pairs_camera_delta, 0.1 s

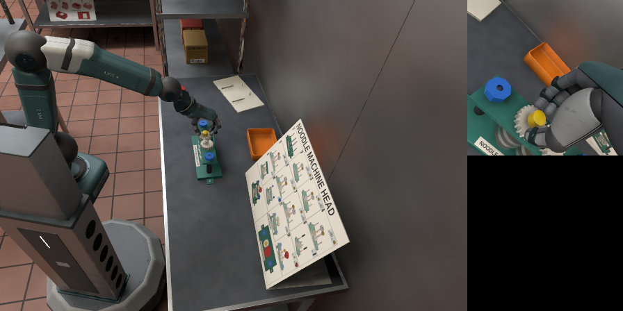R -103 -86 1116, -7 68 73, 97 -13 21, 29, tips 15 25 124, 24 69 126, 7 69 125. Base. Camera 883, 7 -68 -73

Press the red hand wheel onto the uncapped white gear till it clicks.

position x=+0 y=-18 z=-15 rotation rx=+0.1 ry=-0.2 rz=-0.2 grip=+38 thumb thumb_x=+0 thumb_y=-20 thumb_z=+0 index index_x=+0 index_y=+21 index_z=+0 middle middle_x=+0 middle_y=+20 middle_z=+0 | base forward=+0 left=+0 turn_left=+0.0
